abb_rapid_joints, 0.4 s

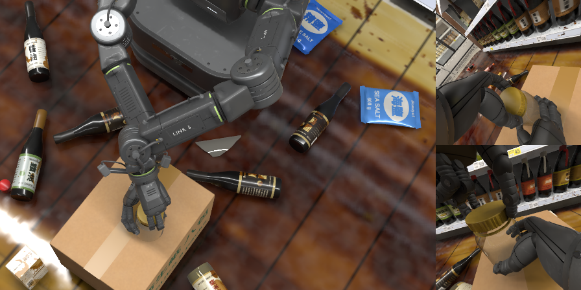R joints 75 -16 -92 46 -161 40 -41, 653 248 265, 32 77 -55, 92 -38 0, 64, tips 11 1 105, 19 77 106, 4 79 105, -10 76 102, -23 75 91. L joints 116 22 -130 69 86 -79 104, 653 250 345, 1 0 -100, -48 -88 0, 56, tips 12 -5 104, 22 -73 105, 6 -75 105, -8 -34 48, -18 -34 44. Torso joints 21. Camera 1014 554 1846, -36 -17 -92, -57 82 8
T_ROB_R: MoveAbsJ [74.6,-15.9,-91.7,45.7,-161.3,39.7,-41.3], vmax, fine, tool0;
T_ROB_R: g_MoveTo 64.1;
T_ROB_R: Set_thumb [10.8,1.1,104.5];
T_ROB_R: Set_index [18.7,76.7,105.7];
T_ROB_R: Set_middle [4.1,78.9,105.3];
T_ROB_R: Set_ring [-10.4,76.3,102.0];
T_ROB_R: Set_little [-23.3,75.0,91.4];
T_ROB_L: MoveAbsJ [115.7,22.1,-130.4,69.0,86.3,-79.4,104.0], vmax, fine, tool0;
T_ROB_L: g_MoveTo 56.4;
T_ROB_L: Set_thumb [12.0,-5.2,104.5];
T_ROB_L: Set_index [21.7,-73.0,105.2];
T_ROB_L: Set_middle [5.7,-75.4,105.2];
T_ROB_L: Set_ring [-8.3,-34.4,48.2];
T_ROB_L: Set_little [-17.9,-33.9,43.9];
Set_torso [20.5];

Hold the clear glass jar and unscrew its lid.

T_ROB_R: MoveAbsJ [74.6,-16.2,-91.7,45.2,-161.3,39.6,-41.3], vmax, fine, tool0;
T_ROB_R: g_MoveTo 49.5;
T_ROB_R: Set_thumb [15.4,39.2,98.6];
T_ROB_R: Set_index [16.8,57.6,104.7];
T_ROB_R: Set_middle [4.1,67.1,104.3];
T_ROB_R: Set_ring [-10.6,71.3,102.2];
T_ROB_R: Set_little [-22.6,75.6,91.2];
T_ROB_L: MoveAbsJ [118.0,33.8,-127.8,81.7,78.8,-61.5,78.9], vmax, fine, tool0;
T_ROB_L: g_MoveTo 71.1;
T_ROB_L: Set_thumb [12.0,1.9,104.0];
T_ROB_L: Set_index [20.3,-81.6,105.1];
T_ROB_L: Set_middle [5.7,-82.5,104.9];
T_ROB_L: Set_ring [-8.3,-34.9,51.2];
T_ROB_L: Set_little [-17.9,-33.9,45.9];
